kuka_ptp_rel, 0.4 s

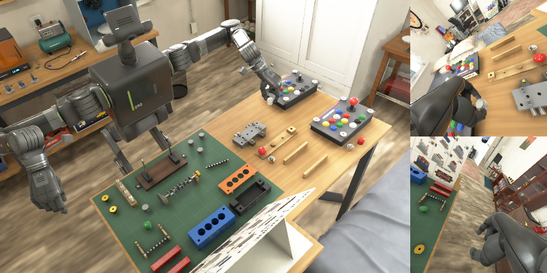R joints 113 101 -76 124 80 -86 40, 369 -459 993, 0 0 -100, 95 -30 0, 19, tips 14 23 124, 15 71 126, 6 43 74, -10 41 66, -22 39 60. L joints 115 96 -98 128 65 -75 54, 407 427 909, 0 -1 -100, -94 -33 0, 12, tips 15 -29 124, 15 -67 125, 6 -44 65, -10 -42 57, -22 -41 52. Torso joints 193. Base. Camera 1076 -390 1735, -59 40 -70, 64 77 -10

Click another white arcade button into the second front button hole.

R: PTP_REL {A1 -0.81, A2 0.03, A3 0.96, A4 -0.01, A5 0.19, A6 0.01, A7 0.00}
R: GRIP(18.7)
L: PTP_REL {A1 3.47, A2 8.15, A3 -1.42, A4 -5.37, A5 -0.61, A6 -1.05, A7 -5.27}
L: GRIP(0.0)
